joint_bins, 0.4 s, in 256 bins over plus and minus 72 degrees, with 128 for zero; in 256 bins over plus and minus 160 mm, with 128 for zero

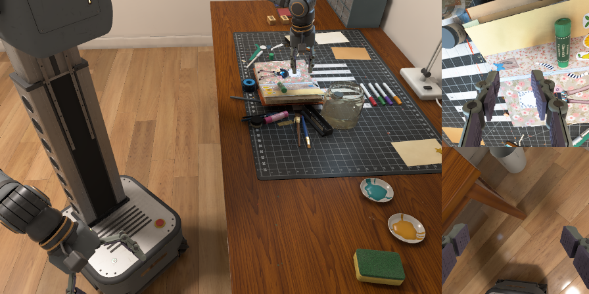R joints 3 21 100 36 -65 -169, 568 -250 96, 57 27 -77, -4 -93 -35, 106. L joints -9 74 78 68 -72 -66, 408 630 121, 8 16 -98, -83 -54 -15, 40. Torso joints 736. Camera 928 -362 755, -49 54 -68, 74 67 0

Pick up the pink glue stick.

128 128 128 128 128 128 255 125 119 159 104 118 116 96 128
